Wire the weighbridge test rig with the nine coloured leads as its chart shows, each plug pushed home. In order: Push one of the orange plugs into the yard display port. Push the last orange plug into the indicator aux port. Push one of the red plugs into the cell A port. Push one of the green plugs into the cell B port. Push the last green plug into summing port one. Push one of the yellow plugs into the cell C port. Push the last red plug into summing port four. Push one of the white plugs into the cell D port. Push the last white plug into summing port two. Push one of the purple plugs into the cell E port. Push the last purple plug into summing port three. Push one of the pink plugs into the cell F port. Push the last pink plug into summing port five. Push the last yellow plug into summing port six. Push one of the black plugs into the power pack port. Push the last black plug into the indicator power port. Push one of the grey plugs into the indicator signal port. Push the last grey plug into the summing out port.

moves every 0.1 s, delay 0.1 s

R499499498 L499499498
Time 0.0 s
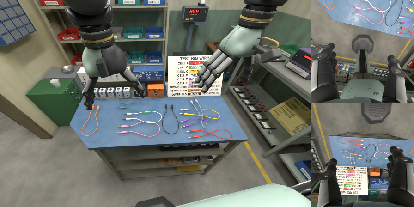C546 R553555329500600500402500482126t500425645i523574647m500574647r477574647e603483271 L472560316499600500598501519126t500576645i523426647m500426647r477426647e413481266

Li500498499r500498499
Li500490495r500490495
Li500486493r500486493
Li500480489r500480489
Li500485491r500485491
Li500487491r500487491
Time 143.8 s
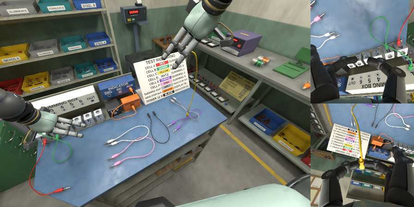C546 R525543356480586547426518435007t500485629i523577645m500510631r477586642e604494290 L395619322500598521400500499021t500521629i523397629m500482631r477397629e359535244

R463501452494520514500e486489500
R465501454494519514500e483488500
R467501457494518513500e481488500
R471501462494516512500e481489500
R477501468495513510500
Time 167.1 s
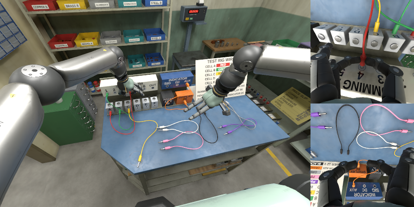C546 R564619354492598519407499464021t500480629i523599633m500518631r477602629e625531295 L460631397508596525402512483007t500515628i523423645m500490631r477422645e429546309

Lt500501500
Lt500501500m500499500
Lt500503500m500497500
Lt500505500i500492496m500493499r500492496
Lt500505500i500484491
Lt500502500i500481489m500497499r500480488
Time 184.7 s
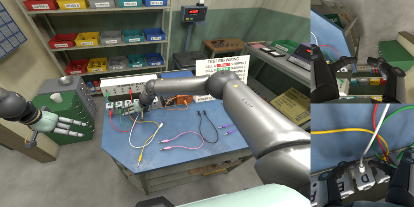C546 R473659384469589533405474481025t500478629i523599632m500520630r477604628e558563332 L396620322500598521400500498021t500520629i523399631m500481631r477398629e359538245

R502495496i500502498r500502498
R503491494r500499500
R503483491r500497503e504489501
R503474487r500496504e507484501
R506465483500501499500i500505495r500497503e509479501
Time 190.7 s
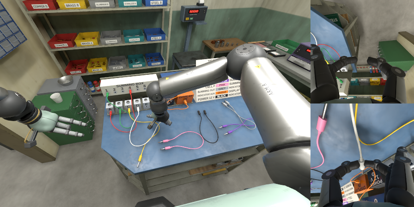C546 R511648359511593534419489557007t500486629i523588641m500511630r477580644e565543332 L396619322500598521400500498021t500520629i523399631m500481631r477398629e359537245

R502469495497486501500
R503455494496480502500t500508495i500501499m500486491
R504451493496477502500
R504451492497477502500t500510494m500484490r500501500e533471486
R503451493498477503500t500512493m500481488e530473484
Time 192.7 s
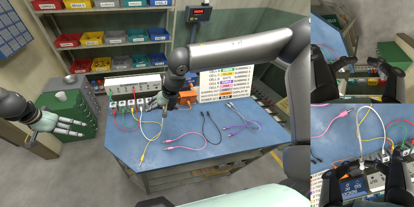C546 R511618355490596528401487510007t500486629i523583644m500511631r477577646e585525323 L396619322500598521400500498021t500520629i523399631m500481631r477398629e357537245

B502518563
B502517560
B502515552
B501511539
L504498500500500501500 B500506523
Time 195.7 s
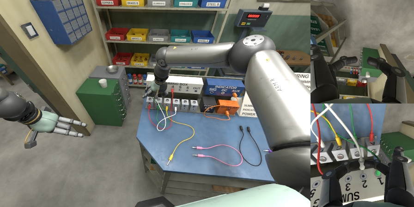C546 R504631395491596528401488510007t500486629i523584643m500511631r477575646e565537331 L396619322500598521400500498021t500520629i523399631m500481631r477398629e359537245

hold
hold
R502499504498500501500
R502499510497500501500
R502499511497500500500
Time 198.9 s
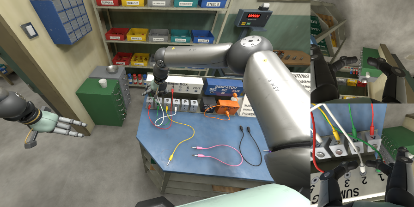C546 R505631398494593535401489512016t500481629i523589640m500515631r477580644e565537331 L396619322500598521400500498021t500520629i523399631m500481631r477398629e359537245

Ri500508493r500513491
Ri500507494r500511492
Rr500507494
Rt500502500i500506495m500498500r500505496
Rt500505500m500495500r500502498
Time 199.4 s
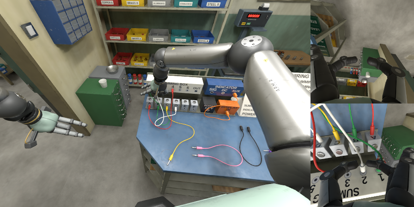C546 R505631398494593535401490512017t500482629i523599633m500516630r477601631e565537331 L396620322500598521400500498021t500520629i523399631m500481631r477398629e359537245

hold
Rt500502500m500499500
Rt500503498i500499501m500494497r500500499
Rt500499500i500500499m500499500r500502498
Rt500500499m500498500
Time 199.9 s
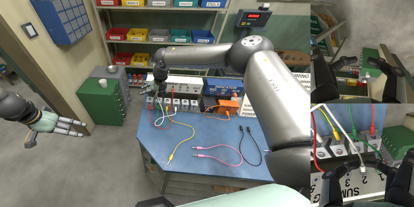C546 R505631398494593535401489512009t500486628i523602629m500512630r477600631e565537331 L396619322500598521400500498021t500520629i523399631m500481631r477398629e359537245

Rt500505498i500499501m500491496r500501499
R501499500t500501501i500502498m500501501r500503497
R501500504t500502500m500498499
R501500508t500499502i500504497m500505503
R502500510t500500501r500503498
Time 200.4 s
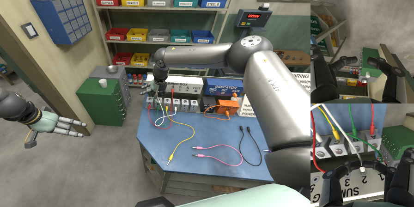C546 R505631399494593535401489512003t500488628i523599632m500508629r477598633e564538331 L396619322500598521400500498021t500520629i523399631m500481631r477398629e359537245

R503499514
R504499517m500501500r500504496
R504499517t500499502
R503500511r500502498
R502498508t500498503
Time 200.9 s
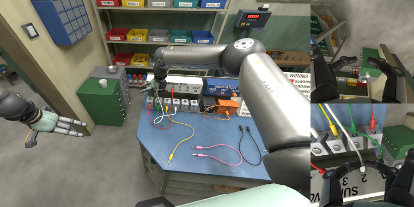C546 R505631404495594534401490512005t500488627i523603629m500511631r477602630e561539333 L396619322500598521400500498021t500520629i523399631m500481631r477398629e359537246

R502498504t500498504e497497500
R501499501
R501499500t500498504
hold
hold
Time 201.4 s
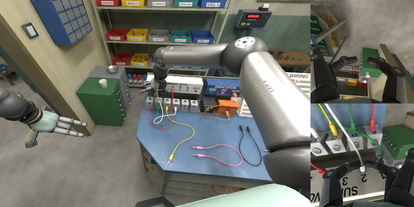C546 R505631403495594535401490512006t500488628i523603629m500511630r477603629e562538332 L396620322500598521400500498021t500520629i523399631m500481631r477398629e359537246

R502500501t500498503
R502500501t500496502m500502500
R502497499t500491502m500505500
R502493495t500488502m500507500
R501486489t500490500
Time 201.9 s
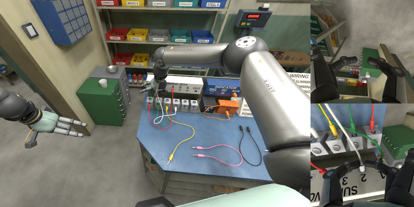C546 R505631403494593535401490512010t500485630i523603629m500513630r477603629e562538332 L396620322500598521400500498021t500520629i523399631m500481631r477398629e359537245

R501479481499498500500t500497498
R504474473499495499500t500501498
R509475467498491498500
R518484467496483496500e524484492
R527493469494474495500t500501500e528485490
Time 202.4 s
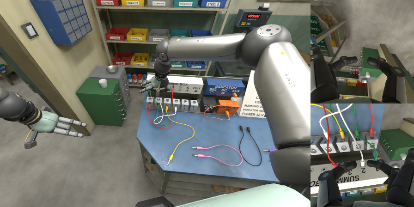C546 R506620391493594533401491505022t500479629i523603629m500518631r477603629e571530329 L396619322500598521400500498021t500520629i523399631m500481631r477398629e359538245

R533500471492469495500e532491489
R536503472492466495500
R537504472493464497500
R537503472494464498500
R537503472494465500500
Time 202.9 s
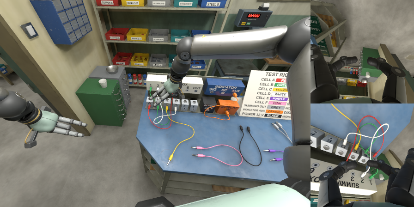C546 R523620375487598516414497450021t500480629i523603629m500518631r477603629e589525322 L396619322500598521400500498021t500520629i523399631m500481631r477398629e359537245

R536504471494464501500
R536504472495464502500e529508486
R536504473496465504500
R536505472496465506500e527513485
R535504472496465507500e524512485
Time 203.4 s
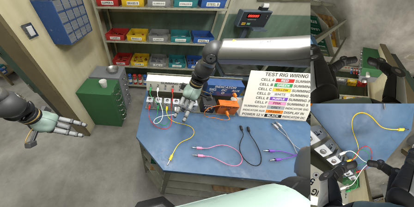C546 R542622360480598496464489407021t500480629i523603629m500518631r477603629e607528313 L396619322500598521400500498021t500520629i523399631m500481631r477398629e359538245

R534504473497466507500
R533503475498468508500
R528502478498472508500
R522502481499477507500
R513501489499487504500
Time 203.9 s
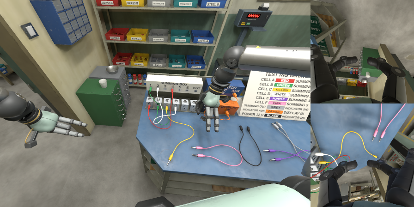C546 R559624346474594477525484405021t500480629i523603629m500518631r477603629e618532304 L396619322500598521400500498021t500520629i523399631m500481631r477398629e358537245

hold
hold
R500500499500500500500
hold
R500499499
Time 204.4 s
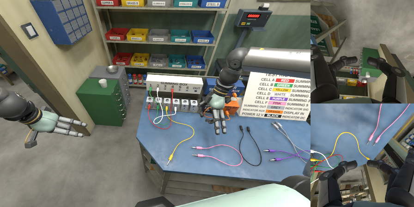C546 R562625343474593473537484408021t500480629i523603629m500518631r477603629e620532303 L396619322500598521400500498021t500520629i523399631m500481631r477398629e358537245

hold
hold
hold
R499499500
hold
hold
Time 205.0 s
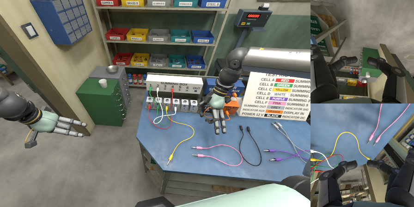C546 R562625343474593473537484408021t500480629i523603629m500518631r477603629e620532303 L396619322500598521400500498021t500520629i523399631m500481631r477398629e358537245

hold
B500496496
B498486483
B496472466
B494459450
B492451441
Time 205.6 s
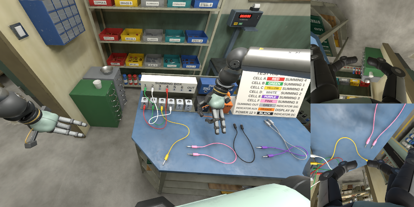C546 R563624343475593473537484408021t500480629i523603629m500518631r477603629e623532303 L397620322501598521400501498021t500520629i523399631m500481631r477398629e362537246

B491447436
B491449438
B493457447
B495468461
B498482478
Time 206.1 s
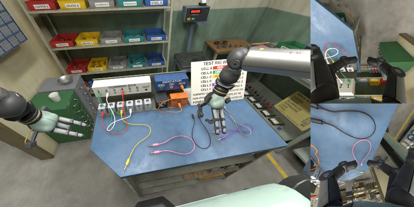C546 R561625343473592473537484408021t500480629i523603629m500518631r477603629e617532302 L395619321499598520400499498021t500520629i523399631m500481631r477398629e356537244

hold
hold
hold
hold
hold
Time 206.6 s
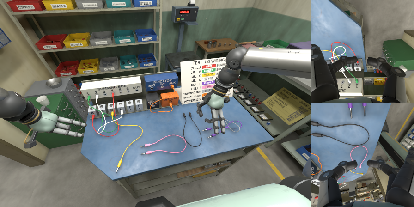C546 R562624343474593473537484408021t500480629i523603629m500518631r477603629e620532303 L396620322500598521400500498021t500520629i523399631m500481631r477398629e360538245

hold
hold
hold
hold
R506508501t500499500m500502500
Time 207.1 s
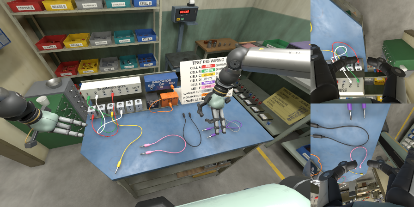C546 R562625343474593473537484408021t500480629i523603629m500518631r477603629e619532303 L396619322499598521400500498021t500520629i523399631m500481631r477398629e358537245

R514517504
R520524506e502516503
R522527507t500499500
R523530507
R523531508501500500500e499519505
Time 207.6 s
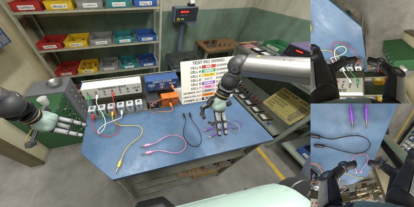C546 R569635346474593473537484408024t500479629i523603629m500520631r477603629e620538304 L396619322500598521400500498021t500520629i523399631m500481631r477398629e358537245

R523530507e498521505
R523528506e498517505
R520524506e495515506
R515520505e497513506
R508511503
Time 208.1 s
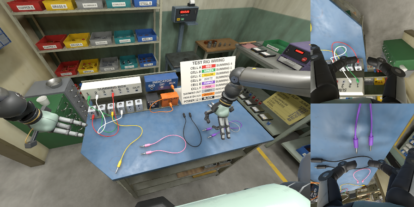C546 R582651350474593473537484408024t500478629i523603629m500520631r477603629e619547306 L396620322500598521400500498021t500520629i523399631m500481631r477398629e358538245

hold
hold
R500499498
hold
hold
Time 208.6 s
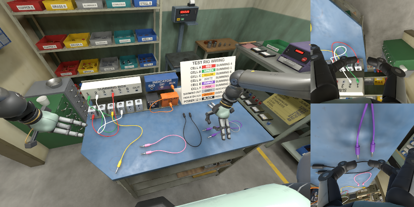C546 R584654351474593474537484408024t500478629i523603629m500520631r477603629e619549307 L396619322500598521400500498021t500520629i523399631m500481631r477398629e358537245

hold
hold
R500499498
hold
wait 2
R501511501500504500500
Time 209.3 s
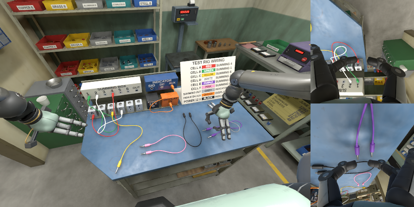C546 R584654351474593474537484408024t500478629i523603629m500520631r477603629e619549307 L396619322500598521400500498021t500520629i523399631m500481631r477398629e358537245

R502522502500508500500
R501524502500507500500
R501520502501505500500
R500516500501503500500
R500511498
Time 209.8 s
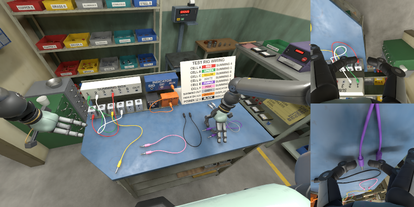C546 R585664352471593476527484405024t500478629i523603629m500520631r477603629e618554308 L396619322500598521400500498021t500520629i523399631m500481631r477398629e358537245

R500506498
hold
R501504497499500500500t500497503
hold
Rt500496504
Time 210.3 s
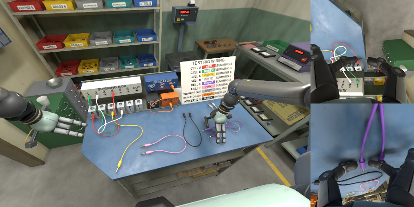C546 R585666353471593478527485405022t500481626i523603629m500520630r477603629e618555308 L396620322500598521400500498021t500520629i523399631m500481631r477398629e359538246

hold
Rt500495505
R502503497t500494505
R503502498t500494506
R503502498t500494506
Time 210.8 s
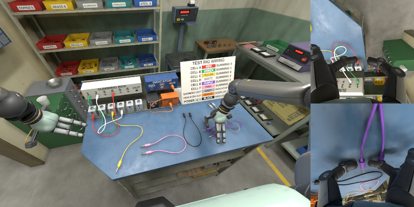C546 R585665353471593478527485405023t500480627i523603629m500520630r477603629e618555308 L396620322500598521400500498021t500520629i523399631m500481631r477398629e359538246

Rt500494505
Rt500493505
hold
Rt500499502m500498500
Rt500503501m500495500
Rt500504500
Rm500495500
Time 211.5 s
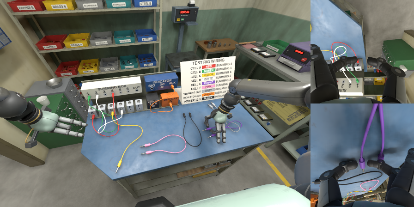C546 R585665353471593478527486405019t500481628i523603629m500517631r477603629e619555308 L396620322500598521400500498021t500520629i523399631m500481631r477398629e359538246

Rt500502501m500495500
Rt500501501m500495500
Rt500502501m500495500
Rt500498501m500499499
Rt500505498i500496503m500489493r500497503
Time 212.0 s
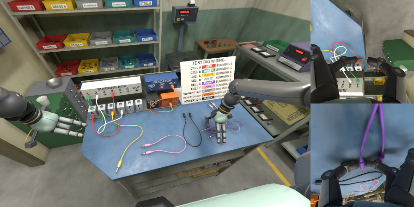C546 R585665353471593477527485405010t500485628i523603629m500512631r477603629e618555308 L396619322500598521400500498021t500520629i523399631m500481631r477398629e358538245

Rt500510494i500494505m500480486r500494505
R502499497t500514492i500494505m500476483r500494505
R502491497i500494505m500477483r500494505
R501480498t500516491i500494505m500476483r500494505
R500468499t500513493i500493505m500480487r500493505
